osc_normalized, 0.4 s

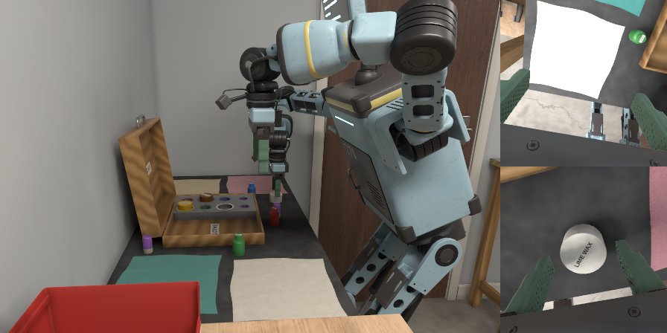R 325 -254 846, 0 -1 -100, 0 -100 1, 68. L 446 288 1121, 0 0 -100, 0 -100 0, 110. Base. Camera 526 1061 1332, -7 -96 -28, -100 7 0

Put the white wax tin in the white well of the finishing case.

[0.000, 0.000, -0.078, 0.000, 0.000, 0.000, -0.23, 0.000, 0.000, 0.000, 0.000, 0.000, 0.000, -1.00, 0.000, 0.000, 0.000]
